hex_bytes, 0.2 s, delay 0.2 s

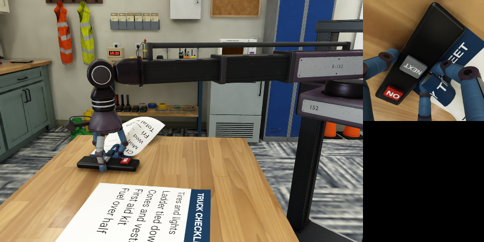R -209 345 698, 0 100 0, 5 0 100, 38, tips 0 -46 147, 11 13 144, -14 11 142. Camera 1260, 0 31 95, 100 -1 0

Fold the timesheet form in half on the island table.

8017FF74E800800800D93800800800800800800800800800
